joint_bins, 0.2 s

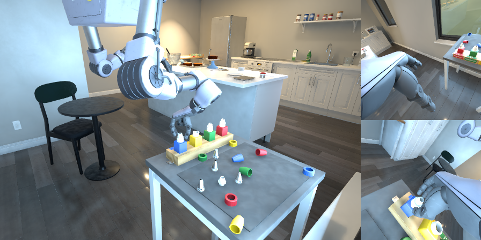R joints -37 17 124 53 -86 -92, 146 -219 970, 0 4 -100, -13 99 4, 35, tips 15 21 124, 23 72 126, 5 72 125, -11 41 66, -27 38 59. L joints 9 12 114 48 -95 -16, 460 194 1146, -18 -26 -95, -77 64 -3, 96, tips 15 12 123, 26 -105 124, 5 -106 125, -16 -106 122, -40 -102 103. Torso joints 713. Base. Camera -470 -720 1347, 72 59 -37, 63 -77 1

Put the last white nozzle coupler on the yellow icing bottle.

126 131 133 130 127 132 94 128 128 128 128 128 128 128 128 128 128 128 128 128 127 129 128 128 128 128 128 128 255 128 128 128 128 128 128 128 128 128 128 128 128 128 128 128 128 128 128 128
